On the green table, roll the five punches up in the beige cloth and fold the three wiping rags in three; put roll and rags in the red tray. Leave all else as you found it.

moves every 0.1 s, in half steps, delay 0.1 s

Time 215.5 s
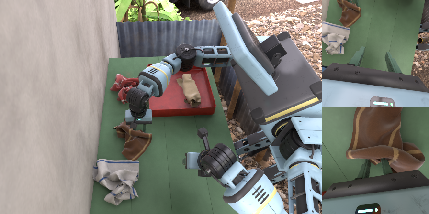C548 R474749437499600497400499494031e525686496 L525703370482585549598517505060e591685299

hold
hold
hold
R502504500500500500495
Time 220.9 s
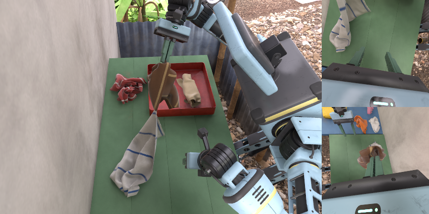C548 R499643431475572435407463495003e540648524 L525703370482585549598517505060e591685299

hold
hold
hold
hold
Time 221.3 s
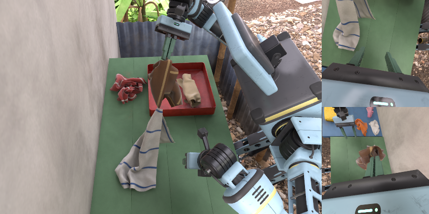C548 R500642431475571434408462495003e540647524 L525703370482585549598517505060e591685299

hold
hold
hold
hold
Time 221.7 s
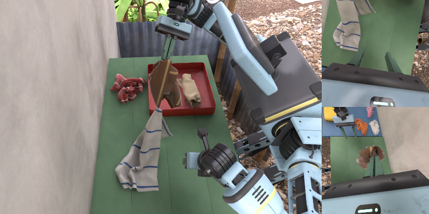C548 R500642431475571434407462495003e540647524 L525703370482585549598517505060e591685299

hold
hold
hold
hold
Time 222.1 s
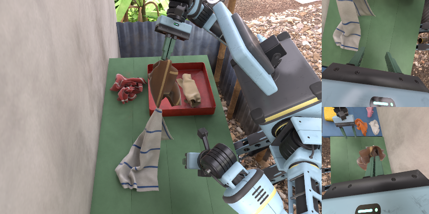C548 R500642431475571434407462495003e540647524 L525703370482585549598517505060e591685299

hold
hold
hold
hold
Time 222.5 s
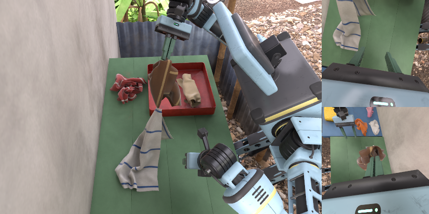C548 R499642431475571434407462495003e540647524 L525703370482585549598517505060e591685299

hold
hold
hold
hold
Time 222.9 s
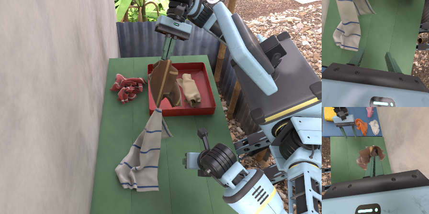C548 R500642431475571434407462495003e540647524 L525703370482585549598517505060e591685299

hold
hold
hold
hold
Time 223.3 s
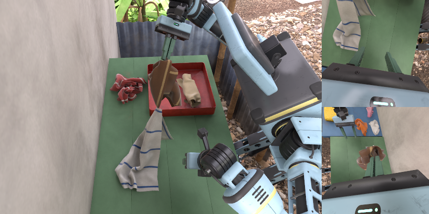C548 R500642431475571434407462495003e540647524 L525703370482585549598517505060e591685299

hold
hold
hold
hold
L495490512504494500497
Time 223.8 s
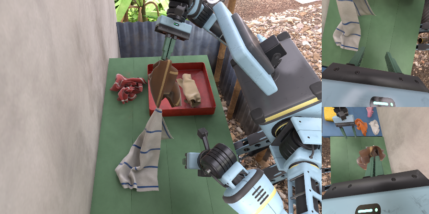C548 R500642431475571434407462495003e540647524 L525703370482585549598517505060e591685299

L489480523508486500495
L484472531510482500500
L480466537512478499497
L478462541514476499500
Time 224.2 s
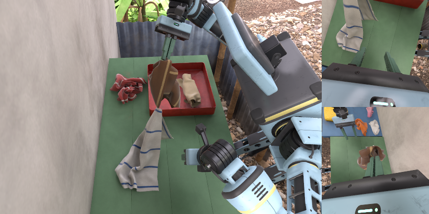C548 R500642431475571434407462495003e540647524 L523698375477582552597517517052e587684301

L476458547514474501496e473480513
L476456549516470501500e473476515
L474454551516470499496e469476517
L474454551516470499500
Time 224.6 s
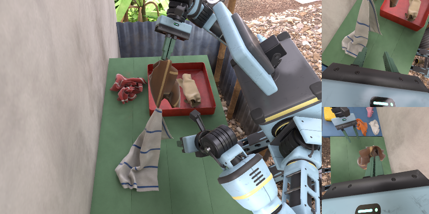C548 R500642431475571434407462495003e540647524 L517688386466576555591513539044e580679304

L474456549516470501497
L474456547516470501500
R500498500 L476458545516472499497
L478460541514474501500
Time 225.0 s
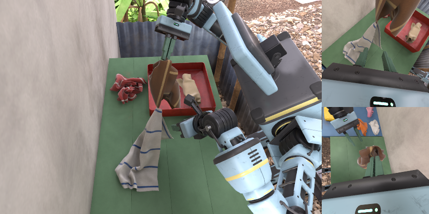C548 R499642431475571434407462495003e540647524 L511678396453570554580507560038e573674309

L480464537512476501500
L482470531512480501500
L487478525510486500500e487478517
L491488514506492500500
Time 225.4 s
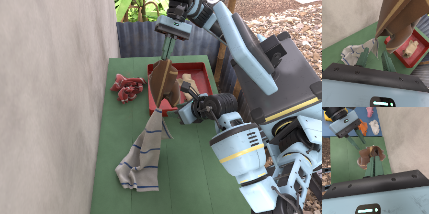C548 R499642431475571434407462495003e540647524 L507671404444565552569501573038e568668314

L498494504502496500497
L500500498500500500497
hold
L500500500
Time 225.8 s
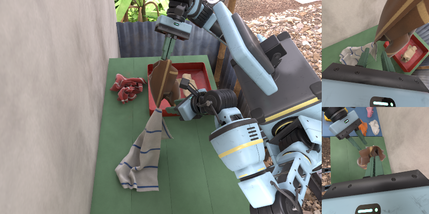C548 R499642431475571434407462495003e540647524 L506670405443564551567500574035e568668314

hold
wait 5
L490522504
L478544509500500500497
L471552513
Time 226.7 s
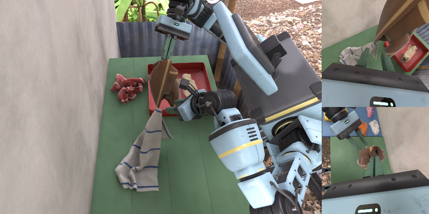C548 R500642431475571434408462495003e540647524 L505673406443564551567500574034e567670314

L471548513
L475540515
L479528517
L481522515
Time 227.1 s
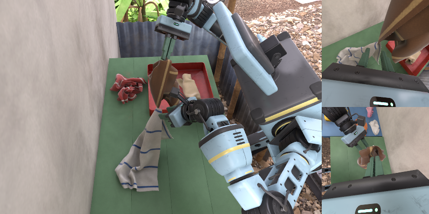C548 R499642431475571434407462495003e540647524 L499683409443564551567500574032e563673316

L483520515
L485516515e490498510
L489510512
L494504506
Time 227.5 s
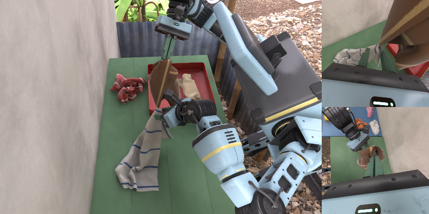C548 R499642431475571434407462495003e540647524 L495687412443564551567500574032e560674318

hold
hold
hold
hold
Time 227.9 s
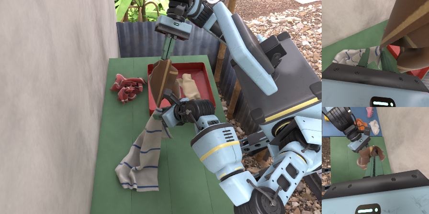C548 R499642431475571434407462495003e540647524 L494687413443564551567500574032e560674319

hold
hold
hold
hold
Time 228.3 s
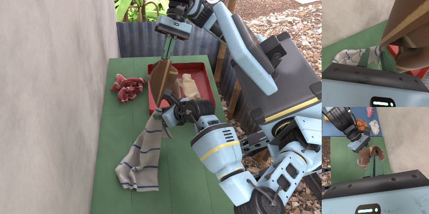C548 R499642431475571434407462495003e540647524 L495687413443564551567500574032e560674319

hold
hold
hold
hold
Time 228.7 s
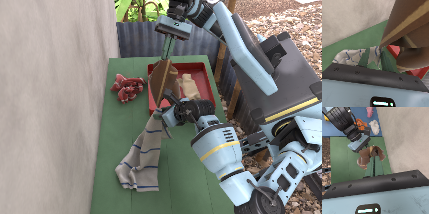C548 R499642431475571434407462495003e540647524 L495687413443564551567500574032e560674319

hold
hold
L500500500500500500492
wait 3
L500500500500500500492
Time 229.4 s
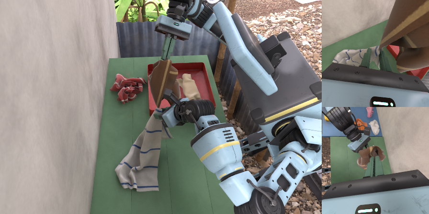C548 R499642431475571434407462495003e540647524 L495687413443564551567500574024e560674319

hold
L500500500500500500493
hold
hold
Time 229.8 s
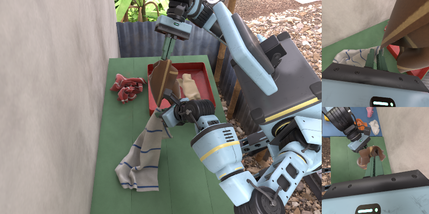C548 R499642431475571434407462495003e540647524 L495687412443564551567500574008e560674319

hold
L500500500500500500495
hold
hold
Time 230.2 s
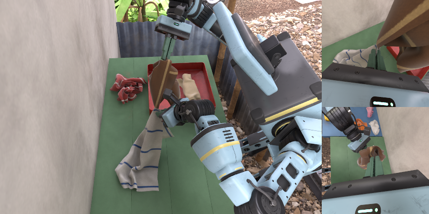C548 R499642431475571434407462495003e540647524 L495687412443564551567500574002e560674319

hold
hold
hold
hold
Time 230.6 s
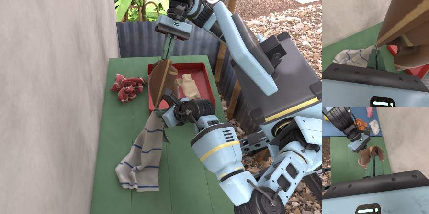C548 R499642431475571434407462495003e540647524 L495687412443564551567500574002e560674319

hold
hold
hold
L500506498
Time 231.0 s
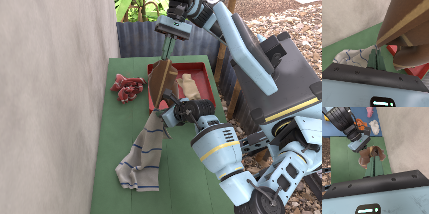C548 R499642431475571434407462495003e540647524 L495687412443564551567500574002e560674319

L500512494
L500514490
L502514490
L502514492
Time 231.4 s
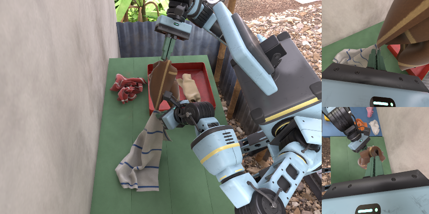C548 R499642431475571434407462495003e540647524 L495690411443564551567500574002e561676317

L500512492
L500512490
L500514490
L498514492
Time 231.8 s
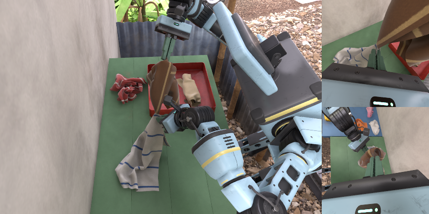C548 R499642431475571434407462495003e540647524 L495693409443564551567500574002e562677316

L498512492
L500508494
hold
hold
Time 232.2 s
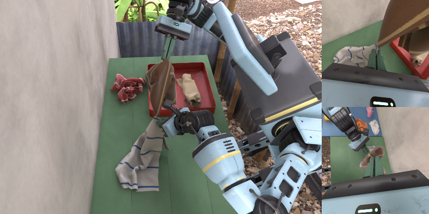C548 R499642431475571434407462495003e540647524 L495695408443564551567500574002e563678315

hold
hold
hold
hold
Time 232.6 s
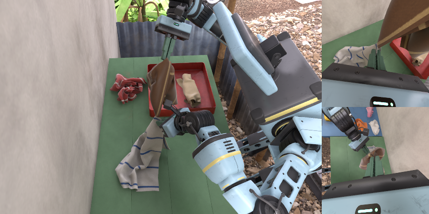C548 R499642431475571434407462495003e540647524 L495695408443564551567500574002e563678315

hold
hold
hold
hold
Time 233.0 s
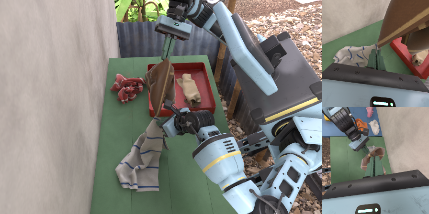C548 R499642431475571434408462495003e540647524 L495695408443564551567500574002e563678315

hold
hold
hold
hold
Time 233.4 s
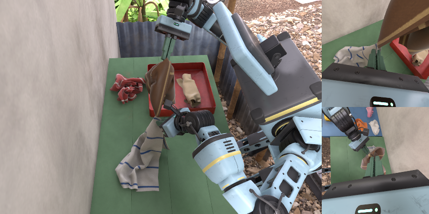C548 R499642431475571434408462495003e540647524 L495695408443564551567500574002e563678315

hold
hold
hold
hold
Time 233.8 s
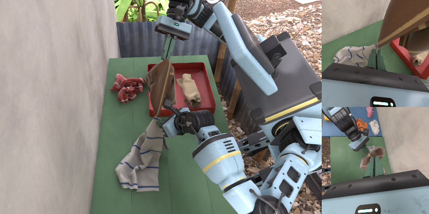C548 R499642431475571434407462495003e540647524 L495695408443564551567500574002e563678315

hold
hold
hold
hold
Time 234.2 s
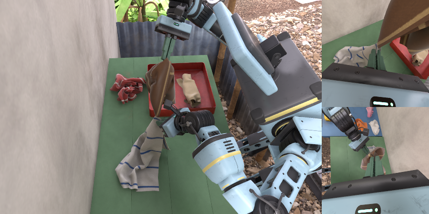C548 R499642431475571434407462495003e540647524 L495695408443564551567500574002e563678315

hold
hold
hold
hold
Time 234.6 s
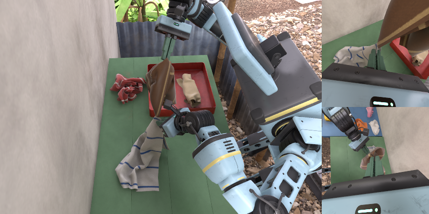C548 R499642431475571434407462495003e540647524 L495695408443564551567500574002e563678315

hold
hold
hold
hold
L500504498
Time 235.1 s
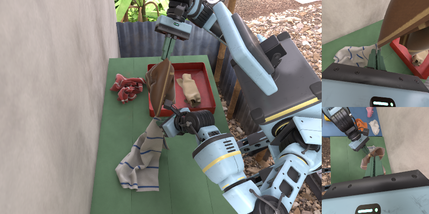C548 R499642431475571434407462495003e540647524 L495695408443564551567500574002e563678315

L500508496
L500512494
L500512492
L500510492
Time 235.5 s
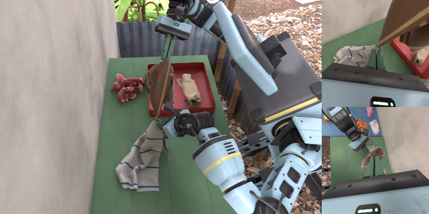C548 R499642431475571435407462495003e540647524 L495696407443564552567500574002e564680314

L500510494
L500512494
L498514492
L498514492
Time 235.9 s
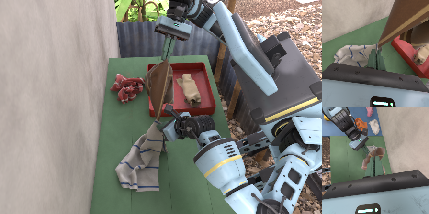C548 R499642431474571435407462495003e540647524 L495698405443564552567500574002e565681313

L500514494
L500510496
hold
hold
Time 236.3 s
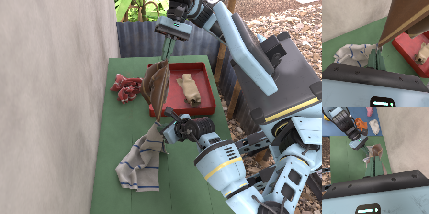C548 R499642431474571435408462495003e540647524 L495699405443564552567500574002e566682312

hold
hold
hold
hold
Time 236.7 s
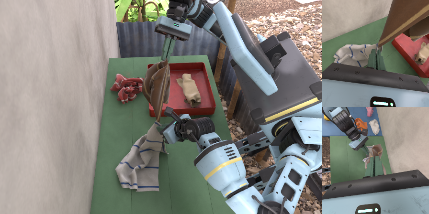C548 R499642431474571435408462495003e540647524 L495699405443564552567500574002e566682312

hold
hold
hold
hold
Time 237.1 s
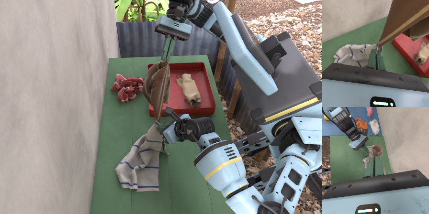C548 R499642431474571435408462495003e540647524 L495699405443564552567500574002e566682312

hold
hold
hold
hold
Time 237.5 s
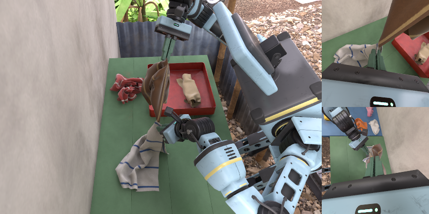C548 R499642431474571435408462495003e540647524 L495699405443564552567500574002e566682312

hold
hold
hold
hold
